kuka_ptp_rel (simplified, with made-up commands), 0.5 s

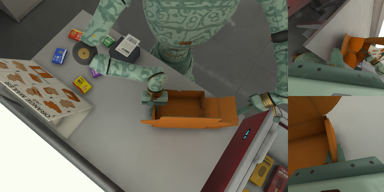R joints 71 40 -101 115 54 -88 120, 461 -160 29, 51 -3 -86, -7 -100 0, 8. L joints 22 40 -18 94 106 -85 40, 478 226 54, 21 -69 -69, -4 -71 70, 0. Torso joints 355. Base. Camera 687 -222 970, -31 2 -95, 3 100 1

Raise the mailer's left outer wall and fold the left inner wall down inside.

R: PTP_REL {A1 0.00, A2 0.01, A3 0.00, A4 -0.04, A5 0.00, A6 0.06, A7 -0.05}
R: GRIP(0.2)
L: PTP_REL {A1 0.78, A2 -1.69, A3 -0.49, A4 0.97, A5 1.90, A6 1.15, A7 1.40}
L: GRIP(30.0)
